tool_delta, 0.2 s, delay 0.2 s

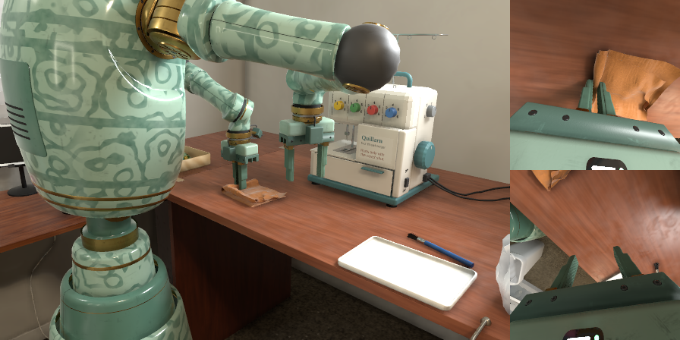R 114 293 884, 1 100 0, 94 -1 35, 66. L -40 399 1107, 2 100 -3, 65 -4 -76, 10. Base. Camera 416, 0 31 95, 100 0 0

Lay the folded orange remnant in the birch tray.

R500500500 L486476464494501498498
